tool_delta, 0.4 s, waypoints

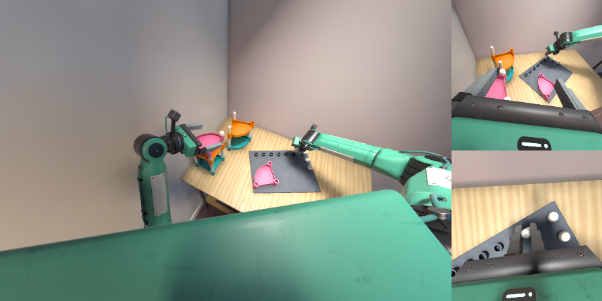R 445 757 539, 16 90 41, 94 0 -34, 14. L -66 436 362, 70 44 57, 63 0 -78, 110. Base. Camera 1651, 0 83 56, 100 0 0

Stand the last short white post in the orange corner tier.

R543381417510500479486 L500500500500500500500 B500500500
